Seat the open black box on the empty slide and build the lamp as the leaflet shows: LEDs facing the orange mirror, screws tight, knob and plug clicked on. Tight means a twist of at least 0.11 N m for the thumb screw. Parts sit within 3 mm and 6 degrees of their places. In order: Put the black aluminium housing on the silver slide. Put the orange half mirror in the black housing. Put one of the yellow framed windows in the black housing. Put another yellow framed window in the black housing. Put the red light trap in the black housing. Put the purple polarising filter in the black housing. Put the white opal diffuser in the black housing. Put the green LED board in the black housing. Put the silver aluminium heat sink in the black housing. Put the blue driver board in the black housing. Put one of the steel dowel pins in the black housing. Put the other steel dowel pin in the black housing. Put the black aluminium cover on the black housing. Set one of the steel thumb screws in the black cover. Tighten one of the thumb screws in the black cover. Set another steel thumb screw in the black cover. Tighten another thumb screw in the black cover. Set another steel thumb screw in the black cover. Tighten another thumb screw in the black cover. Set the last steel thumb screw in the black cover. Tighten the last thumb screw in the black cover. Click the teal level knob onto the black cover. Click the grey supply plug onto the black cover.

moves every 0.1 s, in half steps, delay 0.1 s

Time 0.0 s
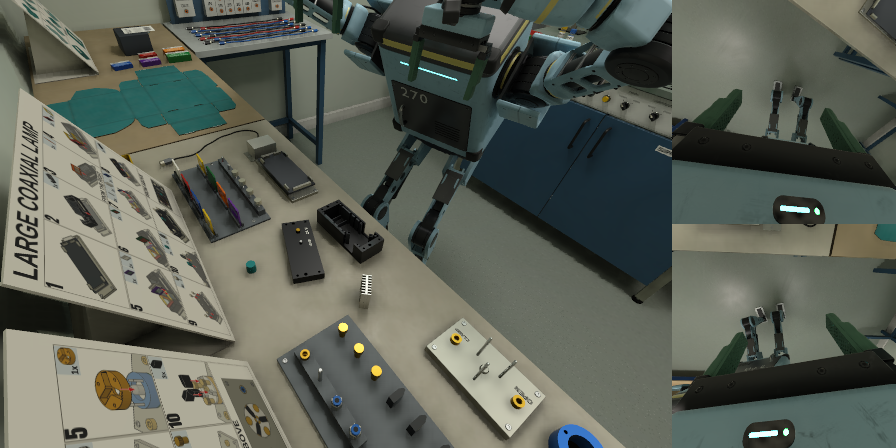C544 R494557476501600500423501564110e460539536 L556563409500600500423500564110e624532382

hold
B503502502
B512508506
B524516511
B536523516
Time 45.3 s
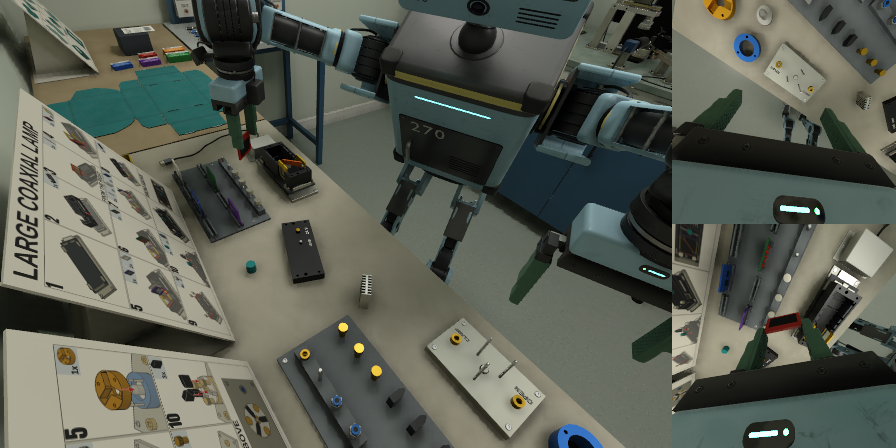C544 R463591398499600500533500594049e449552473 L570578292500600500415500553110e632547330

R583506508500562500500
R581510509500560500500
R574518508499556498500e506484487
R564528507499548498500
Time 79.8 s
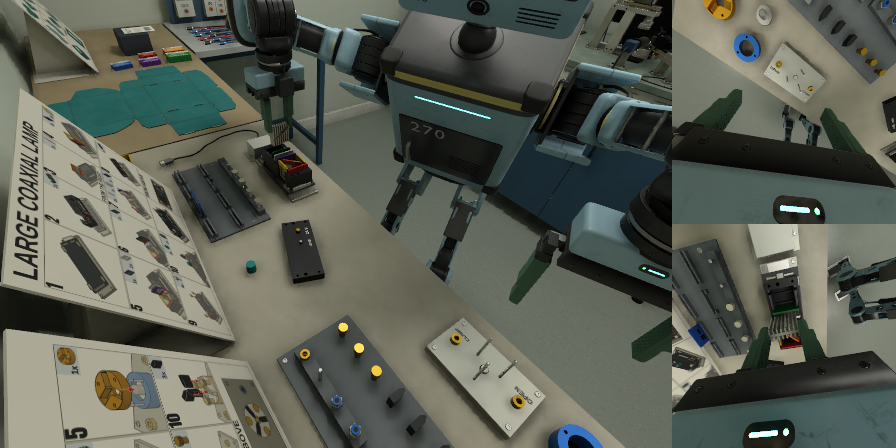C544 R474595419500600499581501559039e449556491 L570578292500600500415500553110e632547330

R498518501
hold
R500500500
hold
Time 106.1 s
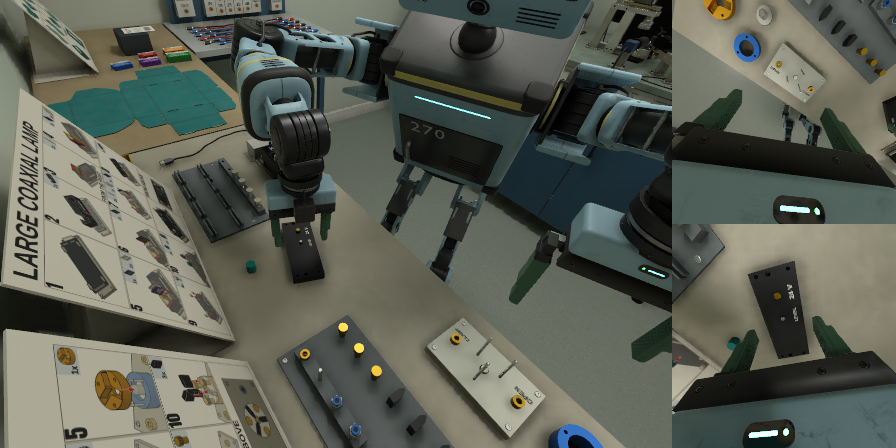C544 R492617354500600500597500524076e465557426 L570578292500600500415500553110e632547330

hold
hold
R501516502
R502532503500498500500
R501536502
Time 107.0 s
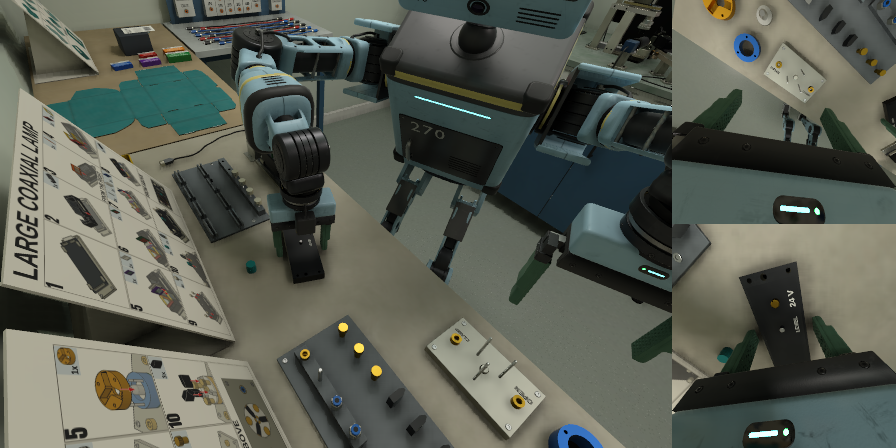C544 R492624354500600500597500525076e464560426 L570578292500600500415500553110e632547330

hold
hold
hold
R500500500500500500460
R500500500500500500460
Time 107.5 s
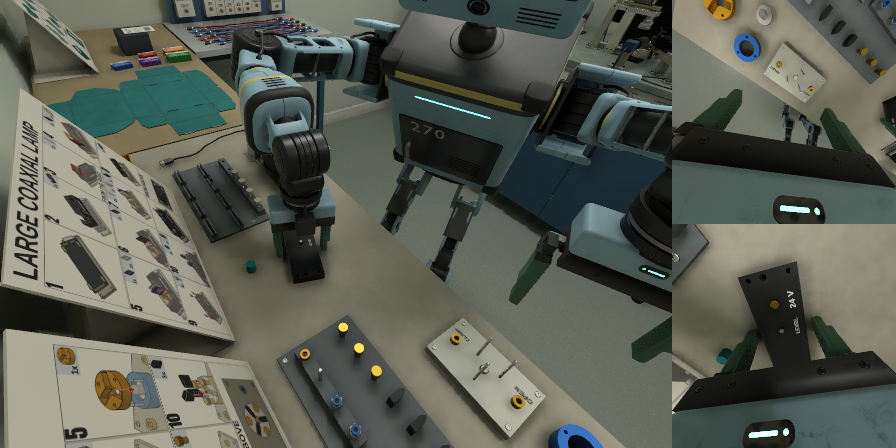C544 R492625354500600500597500525076e464561426 L570578292500600500415500553110e632547330

R500500500500500500460
R500500500500500500460
R500500500500500500490
R500500500500500500490
R500484500500500500490
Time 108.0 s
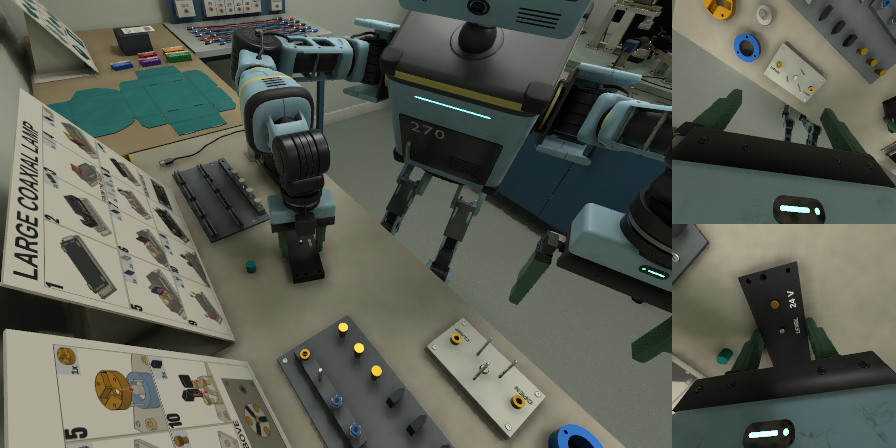C544 R492625354500600500597500525057e464561426 L570578292500600500415500553110e632547330

R500458500
R500426504e503458510
R501400513502498499500
R500400539502494499500
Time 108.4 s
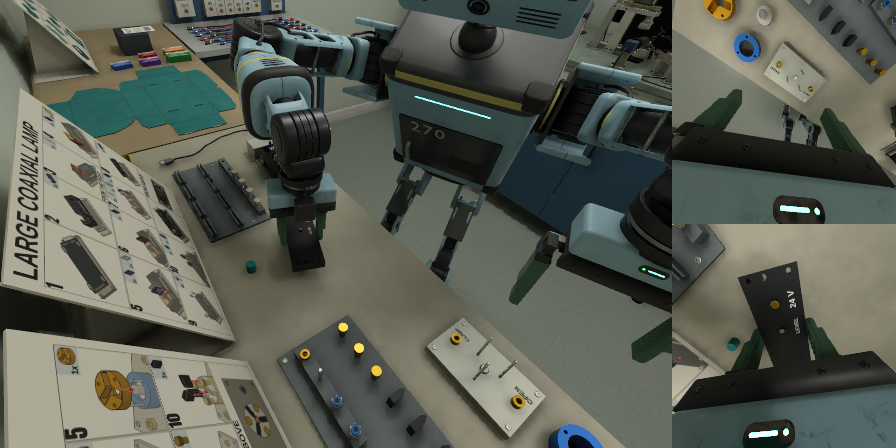C544 R492617354500600500597500525057e465556427 L570578292500600500415500553110e632547330

R496426578500486500500
R494454607500482500500
R493472621502480499500
R495486625502480499500e458498604
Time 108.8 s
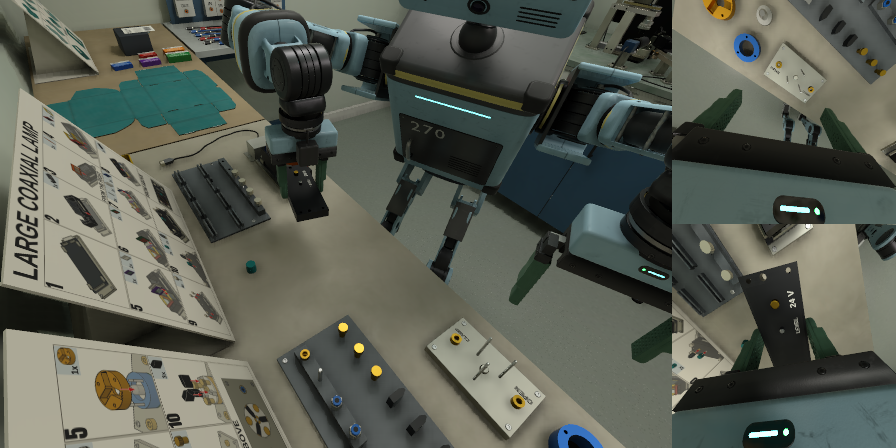C544 R491599372500600499594501535057e459548440 L570578292500600500415500553110e632547330

R496496627502480499500e463506609
R496500629502480499500e470512612
R495500628502480499500e477518612
R496508622502482499500e483526611
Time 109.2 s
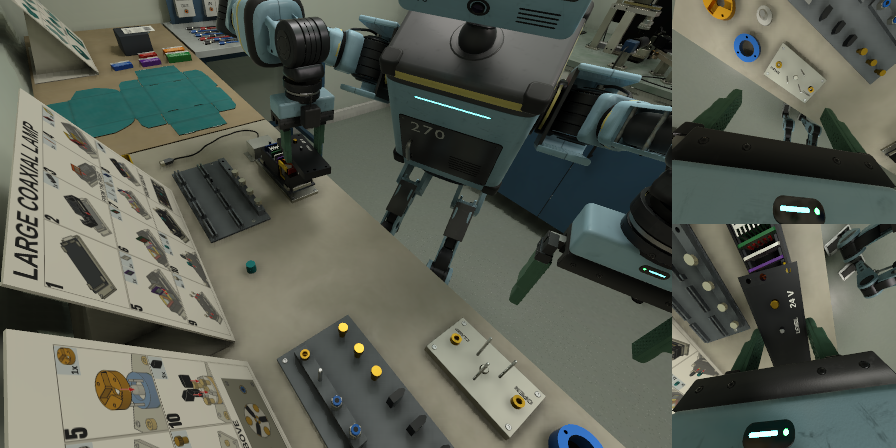C544 R490598400500600499587501549057e451549463 L570578292500600500415500553110e632547330

R497518612502484499500
R498524582502488499500
R500526539
R501522509
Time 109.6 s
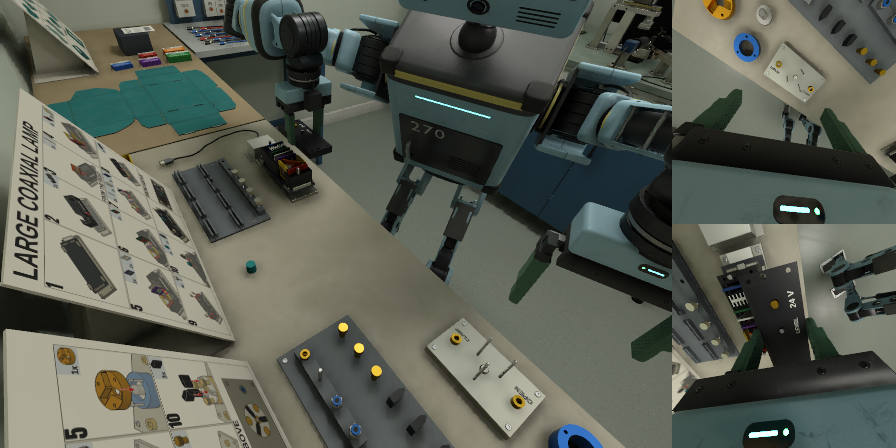C544 R489601419500600499582500557057e449556484 L570578292500600500415500553110e632547330

hold
hold
hold
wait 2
R479500487
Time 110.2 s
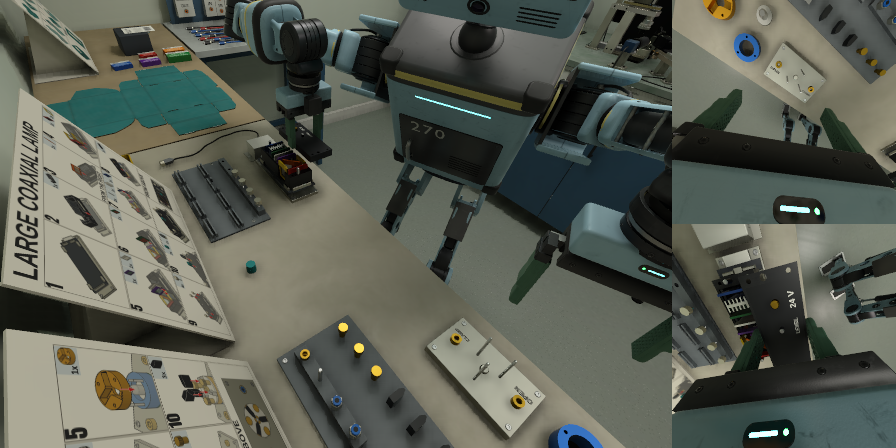C544 R490604420500600500582500558057e448557485 L570578292500600500415500553110e632547330

R456500475498500501500
R446500471499500503500
R453500474
R472506484
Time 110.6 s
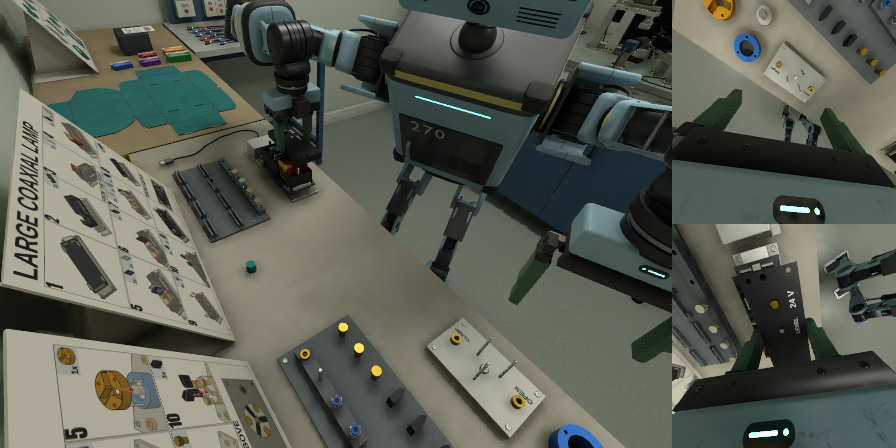C544 R482604416500600500582500558057e448559485 L570578292500600500415500553110e632547330

R490510494
R499508498
hold
hold
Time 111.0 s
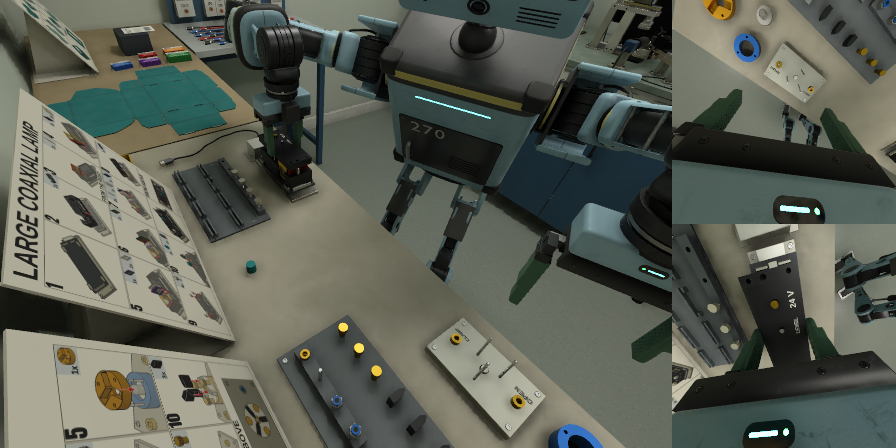C544 R478606414499600500582501558057e448559484 L570578292500600500415500553110e632547330

hold
R501500502
R502502503
hold
hold
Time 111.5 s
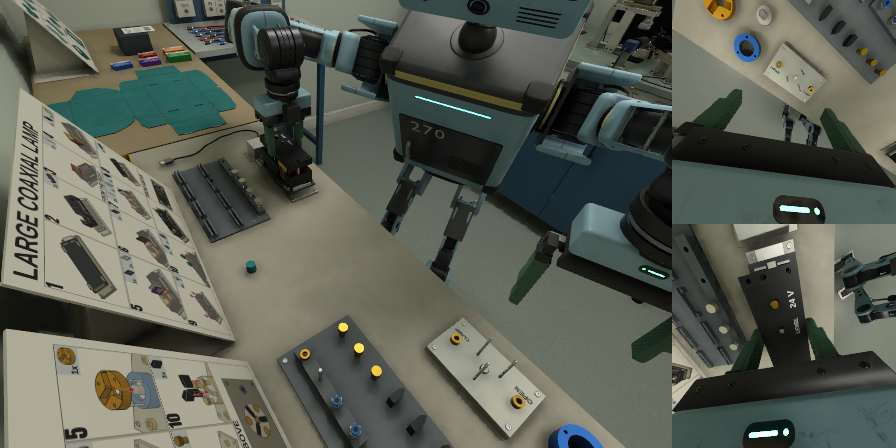C544 R479606414499600500582501558057e448560485 L570578292500600500415500553110e632547330

hold
R498500501499500498500
hold
hold
hold
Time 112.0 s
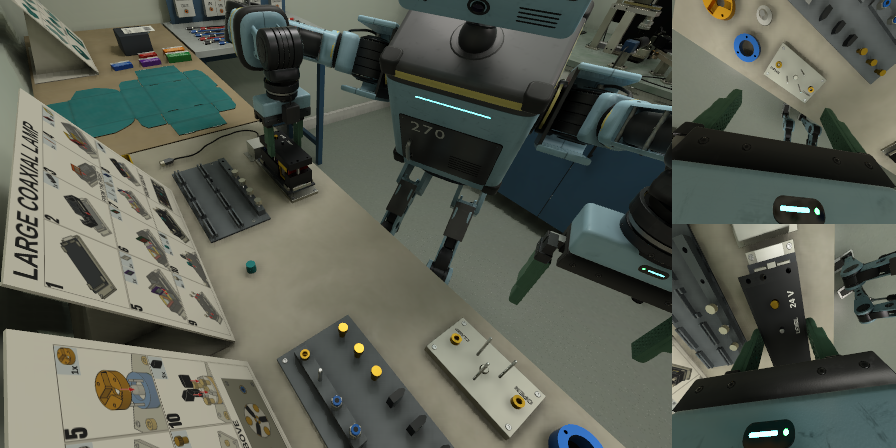C544 R478606414500600499582501558057e448560485 L570578292500600500415500553110e632547330

R501500497
R501500497501500502500
hold
hold
R501504502
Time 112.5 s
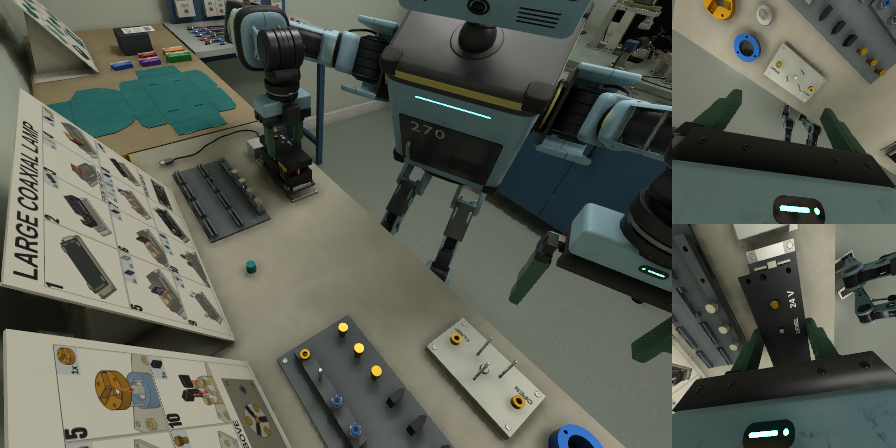C544 R479606414499600500582501558057e448560485 L570578292500600500415500553110e632547330

R501510502
R501516502e500500504
R500520500e501498502
R500516500
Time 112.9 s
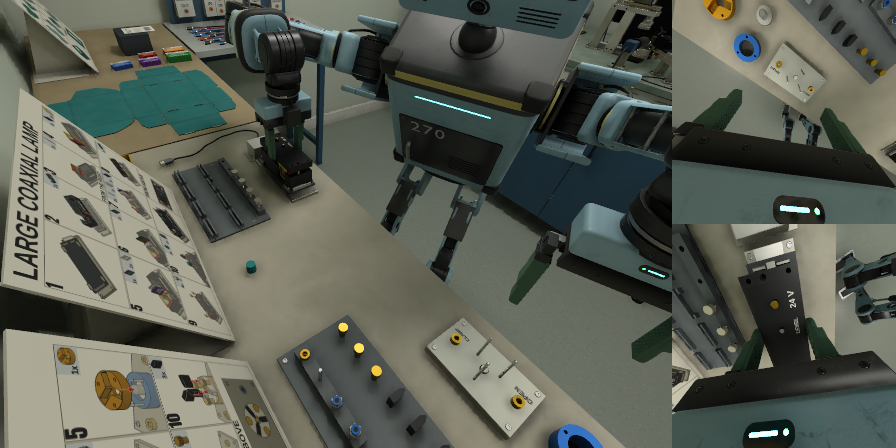C544 R479608414499600499582501558057e448560485 L570578292500600500415500553110e632547330

hold
hold
R500504500
hold
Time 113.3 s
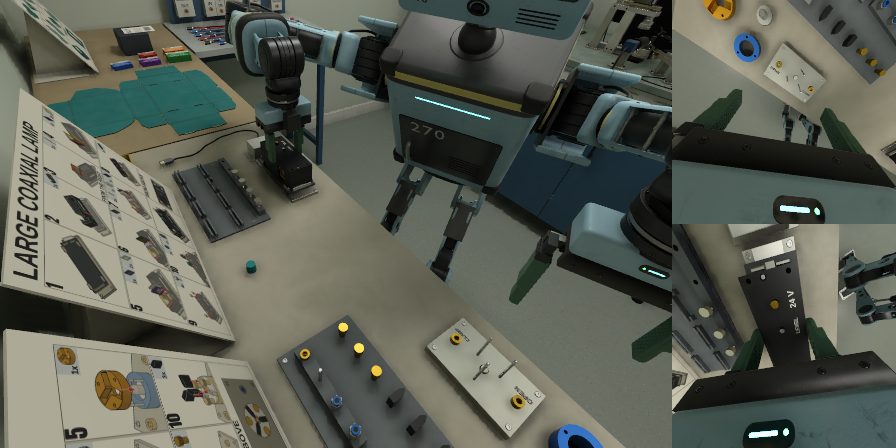C544 R479610414499600499582501558057e448560485 L570578292500600500415500553110e632547330

hold
hold
R500504500500500500519
hold
